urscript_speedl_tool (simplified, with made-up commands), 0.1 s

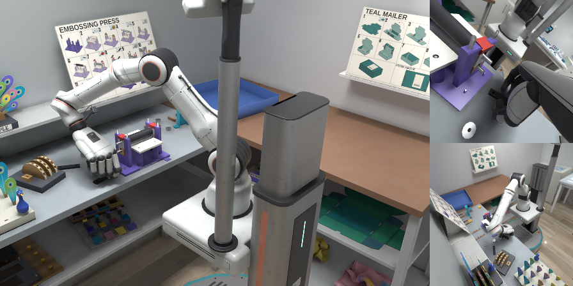R -381 882 1424, -1 100 -1, 85 0 -53, 16, tips 25 40 154, 25 93 157, 9 62 105, -14 57 94, -31 55 85. Base. Camera 889, 1 46 89, 100 -2 0

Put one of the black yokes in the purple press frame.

speedl(in_tool([0.004, 0.005, 0.018, 0.00, 0.00, 0.00]), a=5)
rq_move(225)
set_thumb([0.000, 0.000, 0.000])
set_index([0.000, 0.000, 0.000])
set_middle([0.000, 0.000, 0.000])
set_ring([0.000, 0.000, 0.000])
set_little([0.000, 0.000, 0.000])
set_base([0.000, 0.000, 0.00])
